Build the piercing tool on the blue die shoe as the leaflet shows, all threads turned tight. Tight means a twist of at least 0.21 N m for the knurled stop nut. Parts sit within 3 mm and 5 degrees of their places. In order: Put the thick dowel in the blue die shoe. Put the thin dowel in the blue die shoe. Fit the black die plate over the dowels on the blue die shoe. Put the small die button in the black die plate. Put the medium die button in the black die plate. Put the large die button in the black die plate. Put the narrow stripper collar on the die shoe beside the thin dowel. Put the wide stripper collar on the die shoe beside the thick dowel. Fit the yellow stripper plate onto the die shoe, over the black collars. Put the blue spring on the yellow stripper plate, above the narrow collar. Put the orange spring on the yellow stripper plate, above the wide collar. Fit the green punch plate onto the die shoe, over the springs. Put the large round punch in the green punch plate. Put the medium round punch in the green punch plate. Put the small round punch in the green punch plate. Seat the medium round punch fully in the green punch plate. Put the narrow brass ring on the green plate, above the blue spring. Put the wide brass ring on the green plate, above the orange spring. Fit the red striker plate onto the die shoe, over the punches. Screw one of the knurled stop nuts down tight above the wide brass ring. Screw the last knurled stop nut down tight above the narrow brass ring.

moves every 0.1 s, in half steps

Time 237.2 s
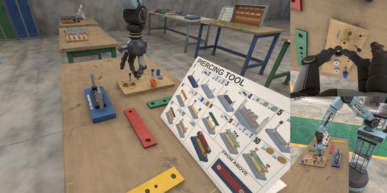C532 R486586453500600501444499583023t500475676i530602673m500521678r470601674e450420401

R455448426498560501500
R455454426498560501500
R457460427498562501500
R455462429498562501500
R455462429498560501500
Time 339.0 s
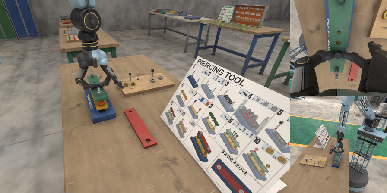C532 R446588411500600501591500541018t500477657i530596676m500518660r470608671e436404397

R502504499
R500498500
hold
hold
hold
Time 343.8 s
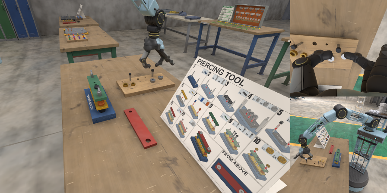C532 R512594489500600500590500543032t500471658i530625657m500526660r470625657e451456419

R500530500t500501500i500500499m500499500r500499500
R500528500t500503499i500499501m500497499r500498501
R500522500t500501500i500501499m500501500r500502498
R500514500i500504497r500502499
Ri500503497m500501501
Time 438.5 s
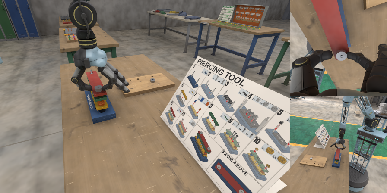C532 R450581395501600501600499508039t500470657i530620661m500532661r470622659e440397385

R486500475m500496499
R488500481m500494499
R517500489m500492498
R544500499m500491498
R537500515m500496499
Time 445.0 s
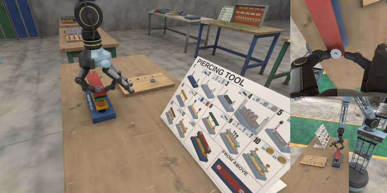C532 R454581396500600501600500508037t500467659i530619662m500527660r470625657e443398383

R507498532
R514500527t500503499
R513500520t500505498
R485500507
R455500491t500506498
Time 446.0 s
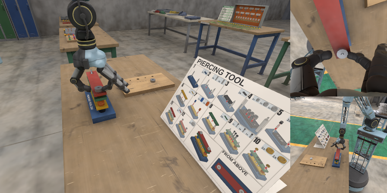C532 R449581394501600501600499508041t500469657i530619662m500533661r470625657e441397384

R490500480m500494499
R518500491m500492498
R544500501m500492498
R535500516m500496499
R511500527m500501500
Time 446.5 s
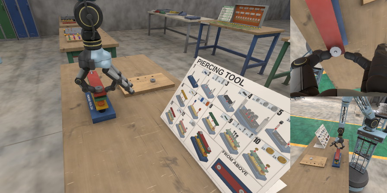C532 R454581394500600501600500508036t500467658i530619662m500526660r470625657e444398382

R500498533
R506498534t500503500
R515500526
R512500519t500504499
R485500507t500505498m500501500
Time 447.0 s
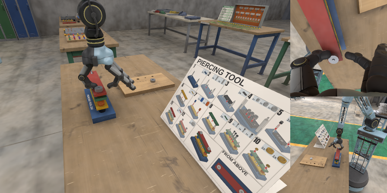C532 R455581401501600501600499508038t500467659i530619662m500528660r470625657e440398387

R457502493t500506498
R463500481t500503499
R488500474t500500501
R498500471t500499501
R495500471m500496499
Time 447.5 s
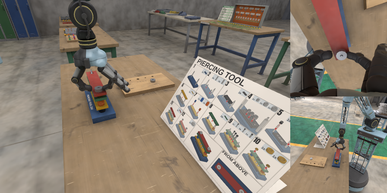C532 R450581395501600501600499508039t500470658i530619662m500532661r470625657e440397385

R488500474t500499500
R490500480m500494499
R517500489m500492499
R544500501m500492498
R535500516m500496499
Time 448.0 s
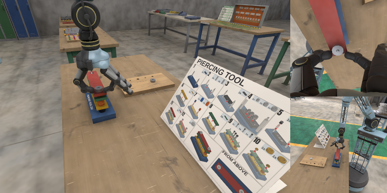C532 R454581393500600501600499508034t500469658i530619662m500526660r470625657e444397382

R511500527m500501500
R501498534
R506498534
R514500527
R513500520t500504498m500501500
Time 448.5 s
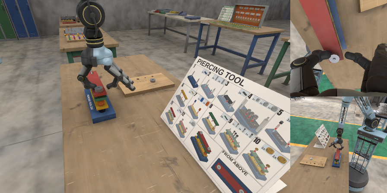C532 R455581400500600501600499508038t500466659i530619662m500528660r470625657e440398386

R485500507t500505498
R455500491t500506498
R463500481t500503499
R488500474t500500501
R498502471t500499501
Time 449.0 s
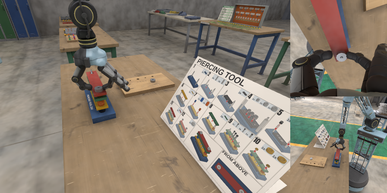C532 R450581397501600501600499508038t500471658i530619662m500532661r470625657e439397386

R495500471
R488500474t500499500m500496499
R490500480m500494499
R517500489m500492498
R544500501m500492498
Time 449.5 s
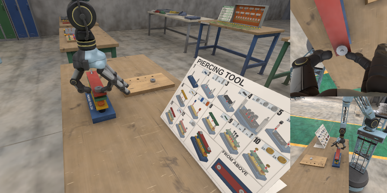C532 R451581392501600501600499508035t500470658i530619662m500528660r470625657e443397382

R535500516
R511500527m500501500
R503498533
R506498534
R514500527
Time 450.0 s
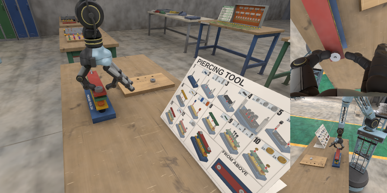C532 R454581399500600501600499508038t500466659i530619662m500528660r470625657e441398386

R515500519t500504498
R496500508t500505498
R475500494t500506497
R477500480t500505498
R492500473t500501500
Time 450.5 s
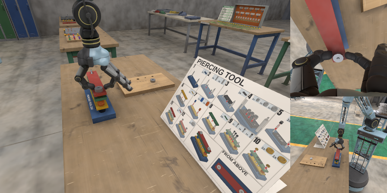C532 R452581398501600501600499508034t500471657i530619662m500528660r470625657e440398387

R503500480t500499501
hold
hold
R498500501
Rt500499500
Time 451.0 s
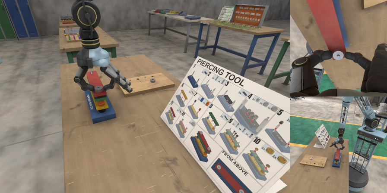C532 R452581396501600501600499508034t500470658i530619662m500528660r470625657e441397385

R499500508
R495500516
R486500518
R480500510
R487500493
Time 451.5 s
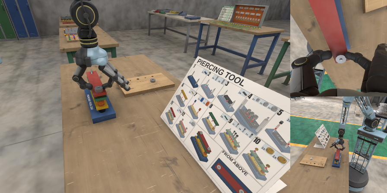C532 R449581399501600501600499508036t500469658i530619662m500529660r470625657e438398387

R497500477
R500500470m500499500
R494500469
R486500475m500496499
R490500480m500494498
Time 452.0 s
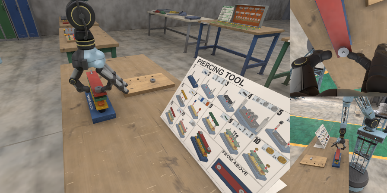C532 R449581393501600501600499508042t500469658i530619662m500534661r470625657e442397384

R517500489m500492498
R544500501m500491497
R537500515m500496499
R511500527m500501500
R500498533
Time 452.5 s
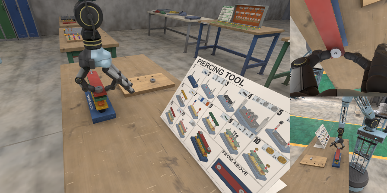C532 R454581396500600501600500508037t500467658i530619662m500527659r470625657e443398383

R507500532m500502501
R515500526t500504499
R513500520
R483500508t500506498
R455500491t500507498
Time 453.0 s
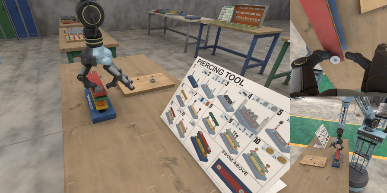C532 R452581400500600501600499508036t500469658i530619662m500528660r470625657e439398387

R464500480t500503499
R488500474t500499500
R498502471
R494500469
R488500474m500496499
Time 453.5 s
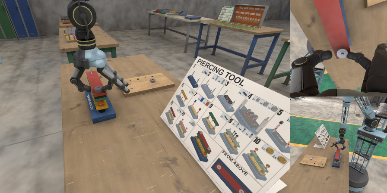C532 R449581394501600501600499508040t500469658i530619662m500533661r470625657e441397384

R490500480m500494498
R518500491
R544500501m500492497
R535500516m500496499
R511500527m500501500
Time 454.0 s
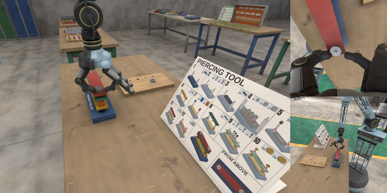C532 R454581394500600501600500508036t500467658i530619662m500526659r470625657e444397382

R500498533m500502501
R506500534t500503500
R514500527
R513500520t500504499
R485500507t500506498
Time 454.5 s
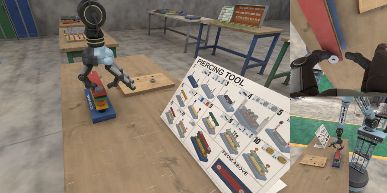C532 R455581401501600501600499508038t500467659i530619662m500528660r470625657e440398387

R457500493
R463500481t500503499
R488500474t500499500
R498502471
R494502469
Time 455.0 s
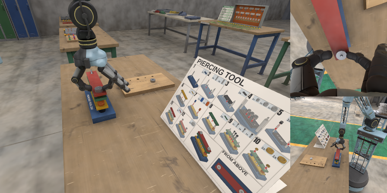C532 R450582395501600501600499508039t500470658i530619662m500532661r470625657e440397385

R486500473m500496499
R490500480m500494498
R517500489m500492498
R543500500m500491497
R535500516m500495499
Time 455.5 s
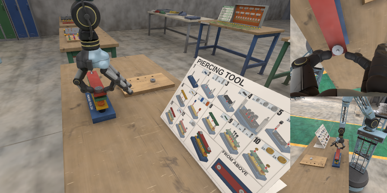C532 R454581393501600501600499508035t500469658i530619662m500527659r470625657e444397382

R511500527m500500501
R501498534m500502501
R507498535
R515500529t500504499
R512500519t500505499
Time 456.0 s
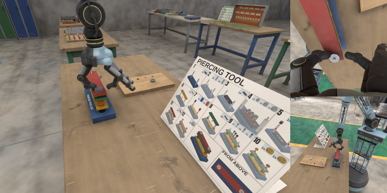C532 R455581400500600501600500508040t500465659i530619662m500528660r470625657e440398386

R485500507
R458502495t500507498
R463500481
R488500474t500500499
R498500471t500499501
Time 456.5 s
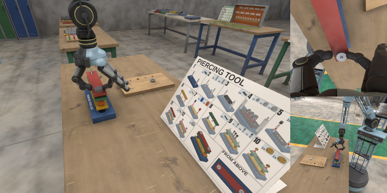C532 R450581397501600501600499508038t500471657i530619662m500532661r470625657e439397386

R494500469t500498501
R488500474m500495499
R488500481t500499500m500494498
R508500494m500492498
R526500505m500491497
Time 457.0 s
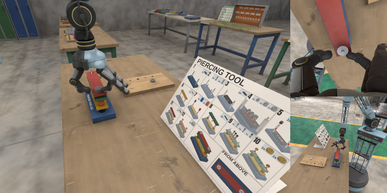C532 R450581393501600501600499508037t500470658i530619662m500530660r470625657e443397383

R522500519m500492497
R508500524m500498499
R499500516m500502501
hold
Rm500503501
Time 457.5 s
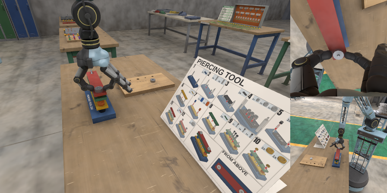C532 R452581396501600501600499508035t500469658i530619662m500527660r470625657e441398385

hold
Rt500502500m500498500
Rt500506500m500495500
R500500500
Rm500495500
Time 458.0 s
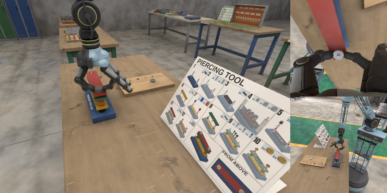C532 R452581396501600501600499508028t500473658i530619662m500524660r470625657e441398385

Rt500499500m500499500
Rt500503498i500504496m500492497r500497503
Rt500508495i500501500m500484492r500493506
Rt500513493i500497503m500479488
Rt500511495i500494505m500483491r500492506
Rt500513494i500492506m500481490r500492506
